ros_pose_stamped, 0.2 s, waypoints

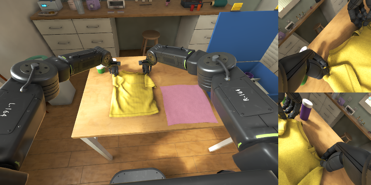R 692 -90 26, -15 3 -99, 97 21 -14, 0, tips 13 37 102, 17 48 105, 3 46 104, -10 42 102, -23 44 92. L 692 101 25, -15 -2 -99, -97 21 14, 0, tips 14 -36 103, 18 -48 106, 4 -47 105, -11 -42 102, -23 -43 92. Base. Camera 131 -6 540, 62 -5 -79, -8 -100 0
right_pose: {position: {x: 0.6916, y: -0.0897, z: 0.0258}, orientation: {x: -0.628, y: -0.775, z: 0.036, w: 0.065}}
right_gripper: {position: 0.0000}
right_thumb: {thumb_x: 0.0134, thumb_y: 0.0366, thumb_z: 0.1024}
right_index: {index_x: 0.0169, index_y: 0.0477, index_z: 0.1050}
right_middle: {middle_x: 0.0029, middle_y: 0.0462, middle_z: 0.1044}
right_ring: {ring_x: -0.0103, ring_y: 0.0420, ring_z: 0.1019}
right_little: {little_x: -0.0228, little_y: 0.0438, little_z: 0.0921}
left_pose: {position: {x: 0.6922, y: 0.1008, z: 0.0248}, orientation: {x: 0.628, y: -0.775, z: -0.040, w: 0.066}}
left_gripper: {position: 0.0000}
left_thumb: {thumb_x: 0.0138, thumb_y: -0.0361, thumb_z: 0.1028}
left_index: {index_x: 0.0175, index_y: -0.0480, index_z: 0.1061}
left_middle: {middle_x: 0.0036, middle_y: -0.0465, middle_z: 0.1045}
left_ring: {ring_x: -0.0105, ring_y: -0.0416, ring_z: 0.1020}
left_little: {little_x: -0.0231, little_y: -0.0432, little_z: 0.0921}
base: {forward: 0.0000, left: 0.0000, turn_left: 0.000}

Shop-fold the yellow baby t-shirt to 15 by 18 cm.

right_pose: {position: {x: 0.6925, y: -0.0896, z: 0.0257}, orientation: {x: -0.628, y: -0.775, z: 0.036, w: 0.064}}
right_thumb: {thumb_x: 0.0143, thumb_y: 0.0475, thumb_z: 0.0980}
right_index: {index_x: 0.0166, index_y: 0.0378, index_z: 0.1011}
right_middle: {middle_x: 0.0033, middle_y: 0.0425, middle_z: 0.1027}
right_ring: {ring_x: -0.0103, ring_y: 0.0419, ring_z: 0.1019}
right_little: {little_x: -0.0229, little_y: 0.0437, little_z: 0.0921}
left_pose: {position: {x: 0.6930, y: 0.1007, z: 0.0244}, orientation: {x: 0.629, y: -0.774, z: -0.034, w: 0.062}}
left_thumb: {thumb_x: 0.0142, thumb_y: -0.0475, thumb_z: 0.0980}
left_index: {index_x: 0.0170, index_y: -0.0373, index_z: 0.1017}
left_middle: {middle_x: 0.0038, middle_y: -0.0444, middle_z: 0.1035}
left_ring: {ring_x: -0.0105, ring_y: -0.0415, ring_z: 0.1020}
left_little: {little_x: -0.0227, little_y: -0.0439, little_z: 0.0921}
base: {forward: -0.0001, left: 0.0006, turn_left: 0.000}
